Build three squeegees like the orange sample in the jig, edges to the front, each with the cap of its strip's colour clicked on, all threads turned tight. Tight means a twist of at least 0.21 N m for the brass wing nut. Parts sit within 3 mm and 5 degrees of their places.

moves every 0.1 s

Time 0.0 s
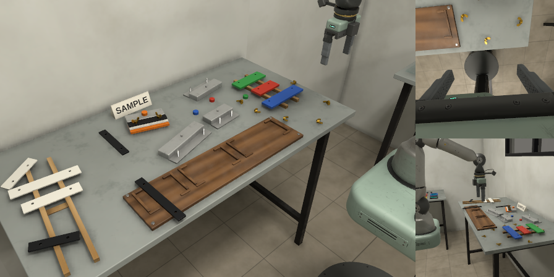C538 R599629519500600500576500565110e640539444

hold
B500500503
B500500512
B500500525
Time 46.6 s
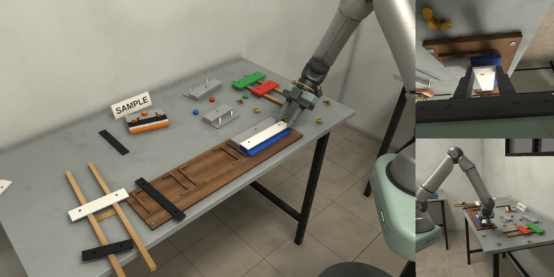C538 R562683505450576458564500423037e604562481

R500500500500500500510
hold
hold
hold
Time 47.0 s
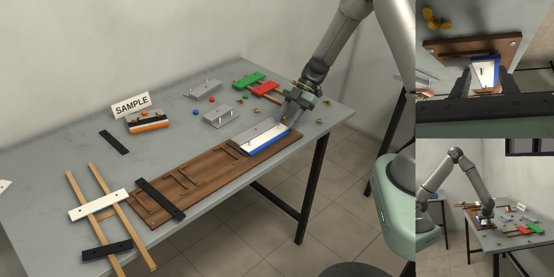C538 R562683505450576458564500424047e604562481

R499496500500499500500
R499490499
R492486492501496499500
R482486482503491497500
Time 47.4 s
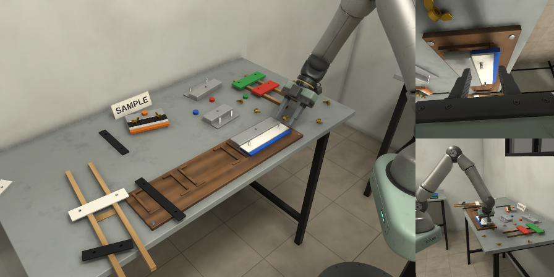C538 R561679503452576457567500425047e605560479

R470489472505485495500
R461494465507480494500
R457498461508478494497
R456498459508478495500
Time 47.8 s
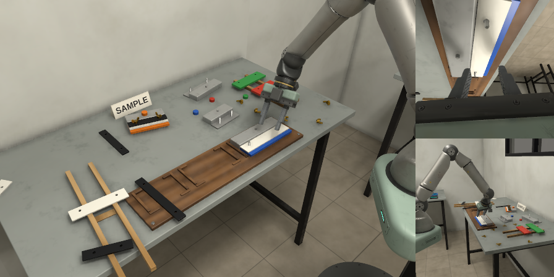C538 R545676489471584454585500447047e597558467

R456498460508478496500
R455498461509478497500
R454498461510478498500
R455498461510477498500
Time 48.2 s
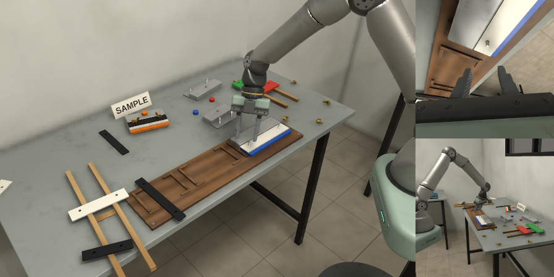C538 R525675471491591460598500479044e585561456

R454498461510477499500
R453498462510478500500
R454497462510478501500
R453498462510478502500
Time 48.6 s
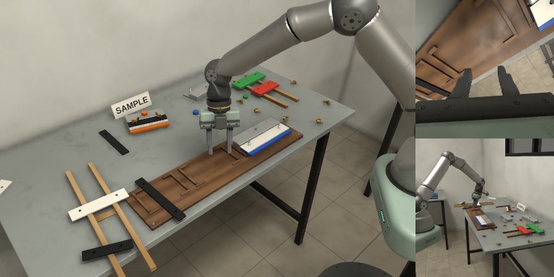C538 R504674454504596474599500514044e574568444

R453498462509478503500
R452498462509478503500
R453497463509478504500
R455497464508479505500
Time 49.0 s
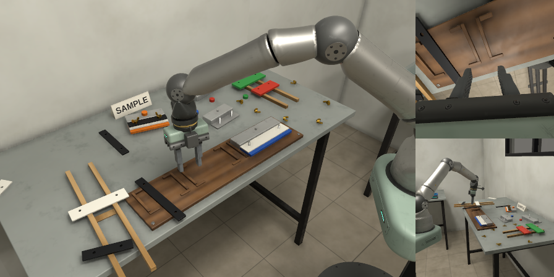C538 R485673439506599488590499543044e562580433

R460497469507482505500
R466499475505485505500
R475499481503489504500
R485499489502493502500
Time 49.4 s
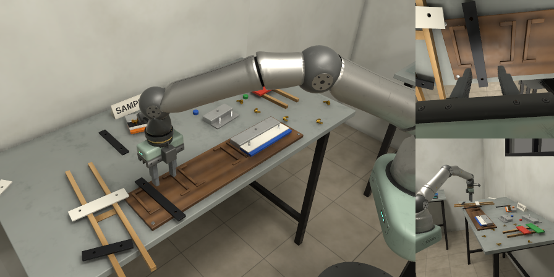C538 R468672426501600499575500566044e555592426

R492499493501496502500
hold
hold
hold
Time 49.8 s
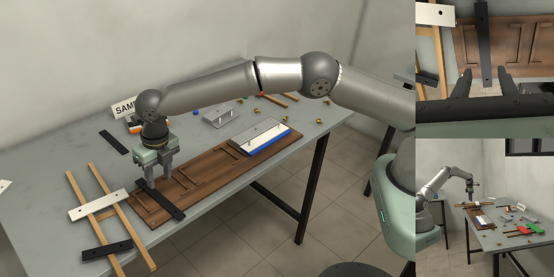C538 R466672424500600500573500569044e555593425

hold
R499507501
R499514501
R500521501
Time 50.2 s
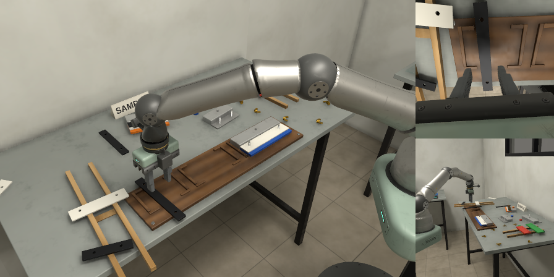C538 R466676424499600500573501569044e554595425

R500525500
R500528500
R500527501
R500521501
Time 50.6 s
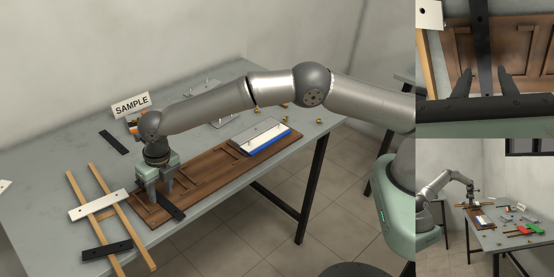C538 R466686425500600500573500569044e552599425

R500514500
R500506500
R500502500
hold
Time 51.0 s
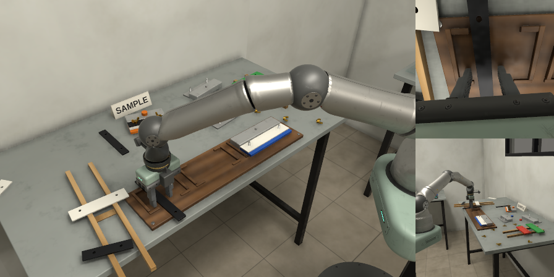C538 R466690425500600500573501569044e551601425

R500500500500500500460
R500500500500500500460
R500500500500500500460
R500500500501500500490
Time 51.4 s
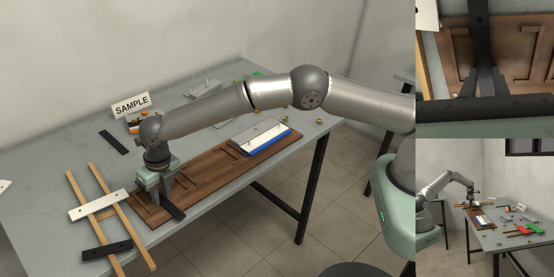C538 R466690425500600500573500569025e551601425

R500500500501500500490
R500500500500500500490
hold
hold
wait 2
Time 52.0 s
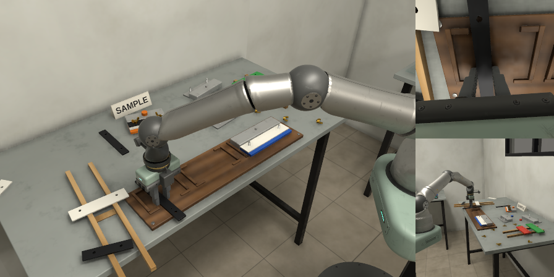C538 R466690425500600500573500569025e551601425

R500494500
R502487502500502500500
R509481508500506500500
R518480516500511500500
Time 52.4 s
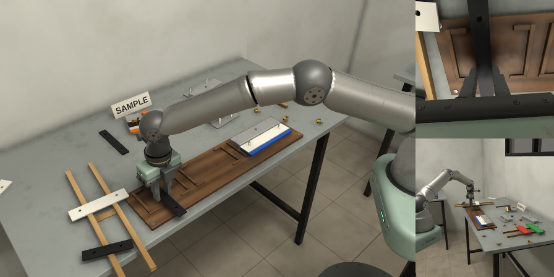C538 R467685426500600500576500566025e553597425

R530485525500517500500
R538492533500523500500
R543495537500526499500
R545495538500527499500
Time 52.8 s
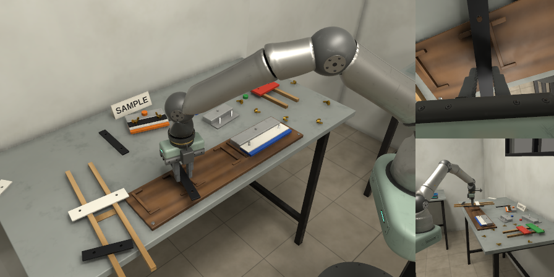C538 R481681438499600500591501543025e563580428

R545495539500527500500
R545495539500527500500
R544495538500527499500
R544495538500527499500
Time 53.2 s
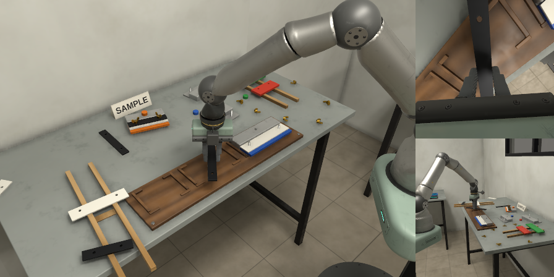C538 R503679457500600500600500496025e573567432

R545495539500527500500
R545495539500527500500
R545495538500527499500
R544495538500526499500
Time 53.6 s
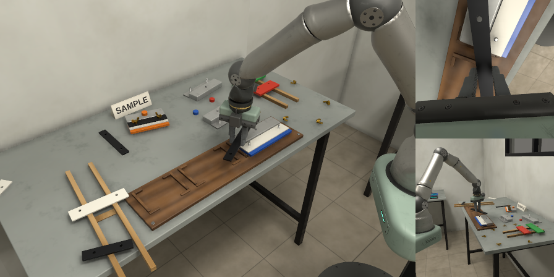C538 R521677472500600500592500460025e582560436

R541495535500524500500
R537496532500522500500
R529501525500518499500
R521507519500514499500
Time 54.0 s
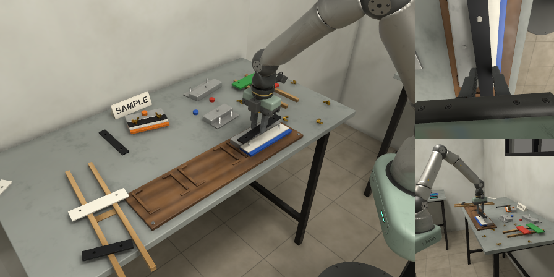C538 R540675488500600500570500428025e587556440

R512510511500507500500
R505510505501502500500
R501506501
R500502499500500500500
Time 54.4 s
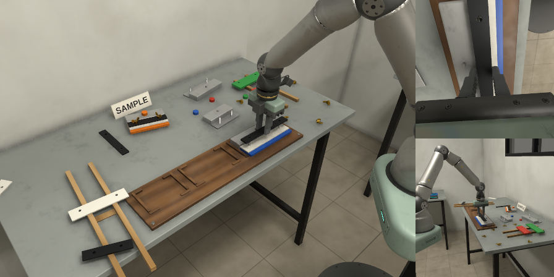C538 R543679491500600501565500424025e586557442

hold
hold
R500503499
R500507499
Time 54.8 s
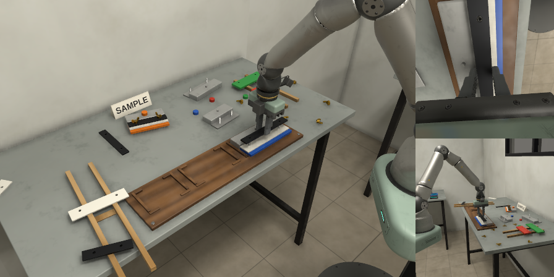C538 R543680490500600500565500424025e586557442

R500508500
R500507500
R500506500
R500505500
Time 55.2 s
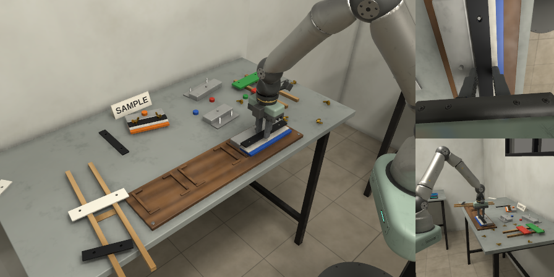C538 R543683490500600500565500424025e584559443

R500503500
hold
hold
R500496500
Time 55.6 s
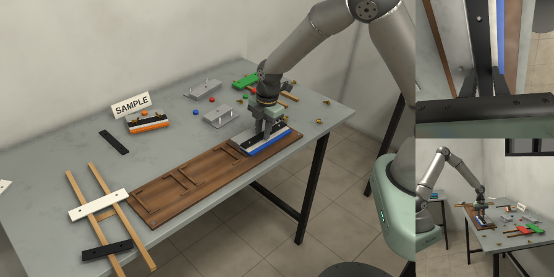C538 R543684490500600500565500424025e583559443

R500492500501500499500
R501492500502500498500
R501494500503500497500
hold
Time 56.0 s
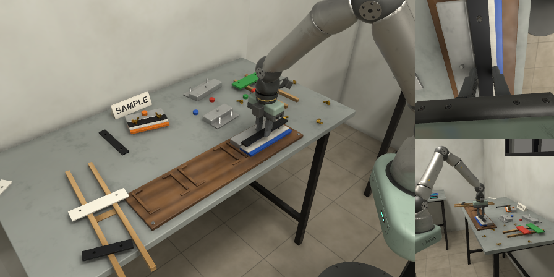C538 R543681490503600503565500424025e584558441

R500499501501499499500
hold
hold
R500503499
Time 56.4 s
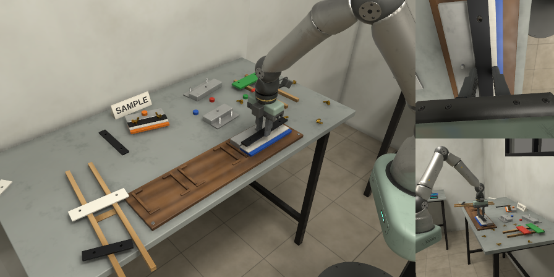C538 R543681491503600504565500424025e584558440

R500505499501500499500
R500505499
R501503500
R501501501
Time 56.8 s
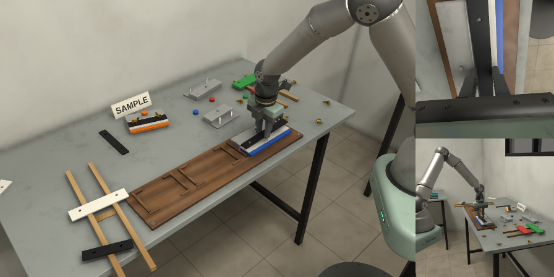C538 R543683490504600504565501424025e582559440

R499500500
hold
R499500500
R499500499
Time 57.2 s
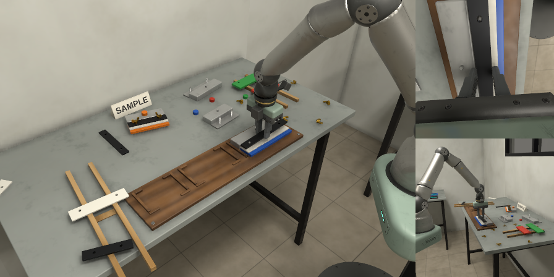C538 R543683490504600504565500424025e582560440

hold
R501500499
hold
R501500500
hold
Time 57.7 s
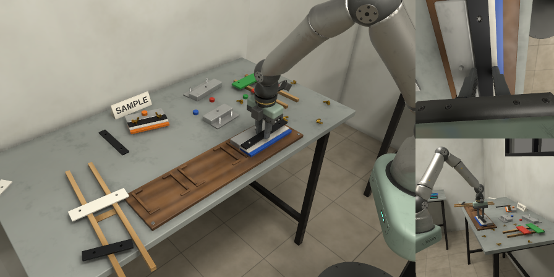C538 R543683490504600505565501424025e582560440

R501500501
R501501501
R500502500
R499502500
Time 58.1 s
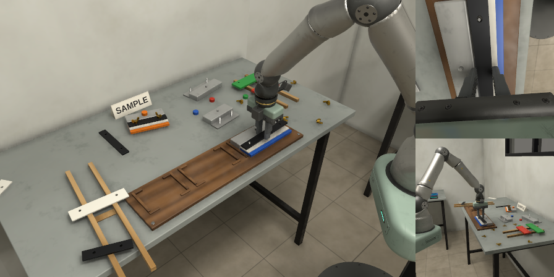C538 R543684490504600504565500424025e582560440

hold
R500500500
hold
R500500500
R500500500499500501500
R500500500497500503500
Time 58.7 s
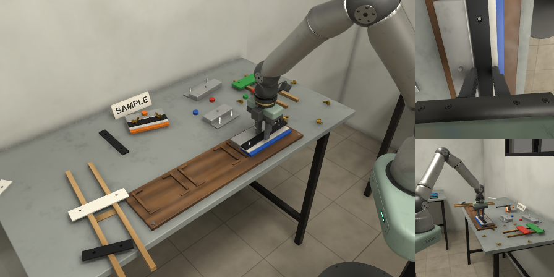C538 R543684490504600504566500424025e582560441

R500500500496500504510
hold
hold
hold
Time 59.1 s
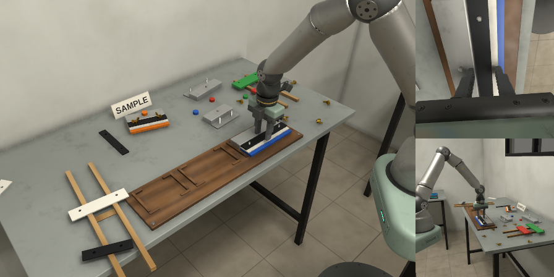C538 R543684490500600500566500425035e583559443

R501499500
R501493500
R503487501500497500513
R510486506500488500500
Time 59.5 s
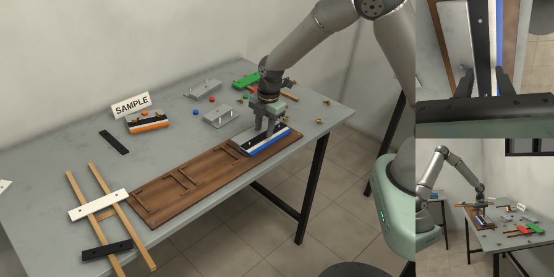C538 R544680491500600500569500428048e585557443

R519489511501478500500
R525494514501470500500
R529498515501466499500
R530500517501464499500
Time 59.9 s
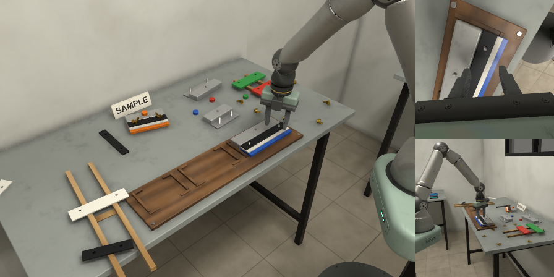C538 R556678497500600502594501466048e594553448

R530501517502463499500
R531501517504464499500
R530500517506464500500
R529500518508464501500
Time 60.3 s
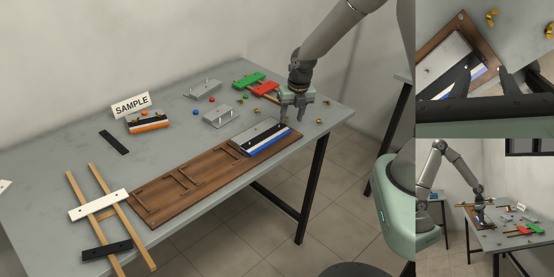C538 R568678504498600507599501515048e603550453

R527500518509465503500
R524500516510469504500
R522499515510472505500
R517500511508476506500e528495511
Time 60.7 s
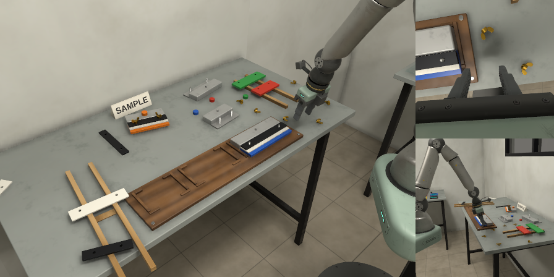C538 R579678512484597519577501563048e616546458

R512500508506483505500
R508500506505488504500
R508500506504489504500
R508499506504489504500e527501514
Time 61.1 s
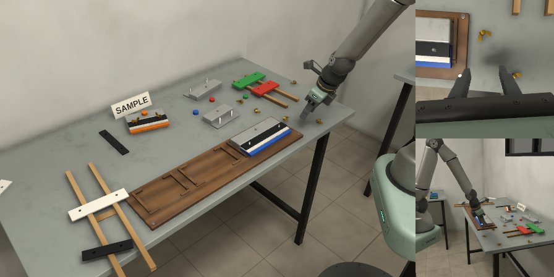C538 R583678514473594522563500577048e627546463

R508500505504489504500e529502515
R508500504503489505500e534504518
R508500505503489505500e539507519
R507499505503489506500e542509518
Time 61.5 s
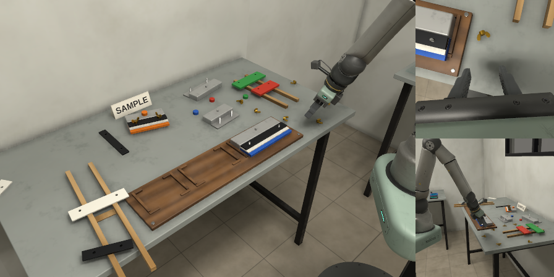C538 R587678516463590521550500587048e641547470

R507499504503489506500e542511516
R507499504503490506500
R507500505503489506500
R511500507503484509500
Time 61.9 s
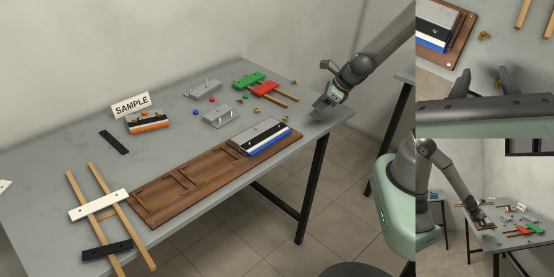C538 R590678518451585517533500594048e659553477

R516498508503476514500e564531516
R519500509503474516500e561536514
R516504507502478514500e546536515
R511509504500485509500e528528514
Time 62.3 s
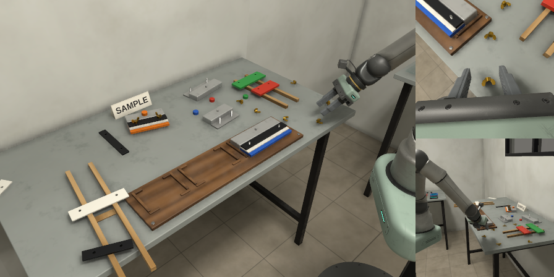C538 R597678522431572500499500600048e684567483

R506512502500493504500
R501510500500498501500
hold
R500501500
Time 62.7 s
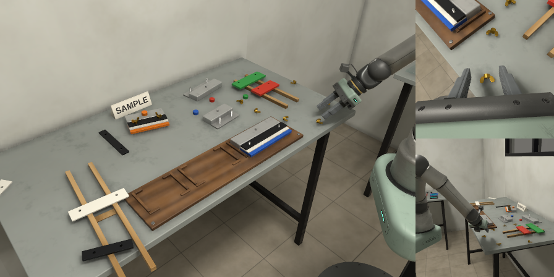C538 R598682522429571497495500600048e688573487

hold
hold
R500503500
R499508501
R499514502500501500500
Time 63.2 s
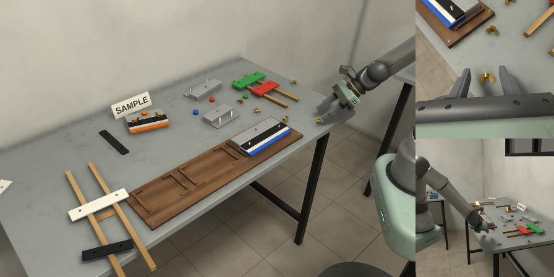C538 R598684522429571497496500600048e688574488

R500519501
R500518501500501500500
R500514501
R500508500
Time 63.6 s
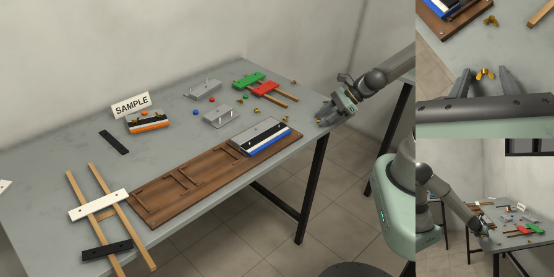C538 R598691522429571498497500600048e690581493

hold
hold
R500500500500500500460
R500500500500500500460
R500500500500500500460
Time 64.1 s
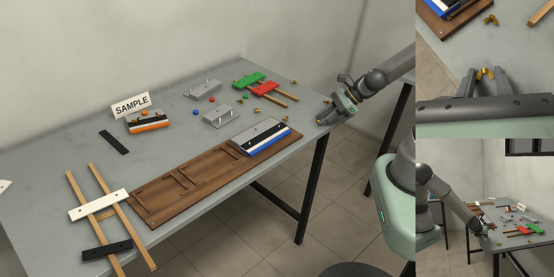C538 R598691522429571498497500600031e690581493

R500500500500500500490
R500500500500500500490
R500500500500500500490
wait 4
R500494500
R498487500501500498500
R493483496501498491500
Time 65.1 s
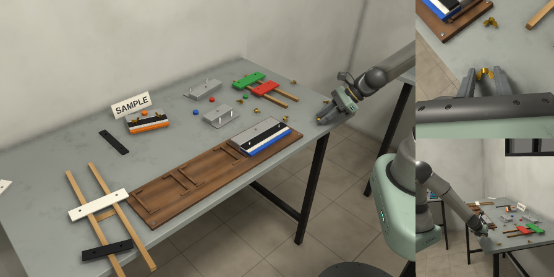C538 R598690522429571498497500600031e689578491

R486483492500496485500
R482488490501495481500
R481494489502495479500e423462485
R481497489502494478500e426471483
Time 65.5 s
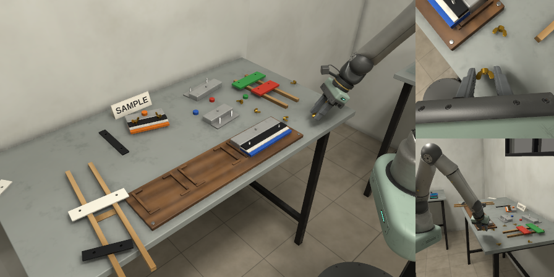C538 R590683518452588495490500599031e659559486

R482497490503494478500e431479481
R481496491504495479500e439485480
R481495490504495479500e446492481
R479495489504494476500e449498484
